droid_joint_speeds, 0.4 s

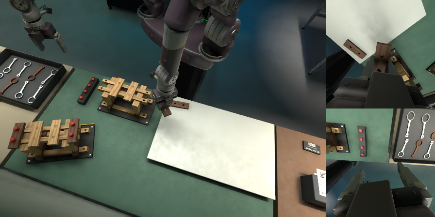R joints 25 48 2 79 0 51 -64, 510 -396 224, 0 0 -100, 64 -77 0, 94. L joints -6 24 29 121 -4 6 76, 340 160 136, 1 1 -100, 91 -40 0, 35. Torso joints 878. Base. Camera 650 388 819, -38 -28 -88, -67 74 5

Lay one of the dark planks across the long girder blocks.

[0.00, 0.00, 0.00, 0.00, 0.00, 0.00, 0.00, 0.00, -0.63, 0.13, -0.20, -0.39, 0.00, 0.46, 0.12, 0.71, 0.000, 0.000, 0.000, 0.000]
